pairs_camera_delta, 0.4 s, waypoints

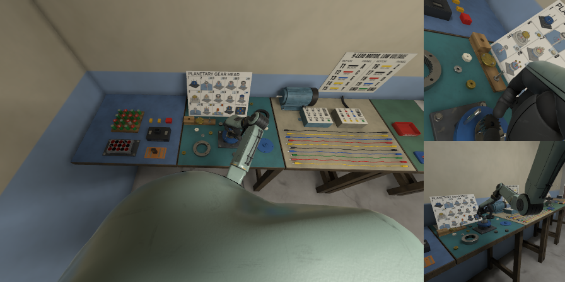R 113 -48 943, -2 49 87, -63 -68 37, 9, tips 22 36 129, 24 73 131, 8 54 76, -13 52 68. Base. Camera 1772, 0 -51 -86

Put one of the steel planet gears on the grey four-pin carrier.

position x=+0 y=+7 z=+14 rotation rx=-1.1 ry=+0.2 rz=-0.1 grip=-9 thumb thumb_x=+0 thumb_y=+10 thumb_z=-4 index index_x=+2 index_y=-11 index_z=-5 middle middle_x=+0 middle_y=+0 middle_z=+0 ring ring_x=+0 ring_y=+0 ring_z=+0
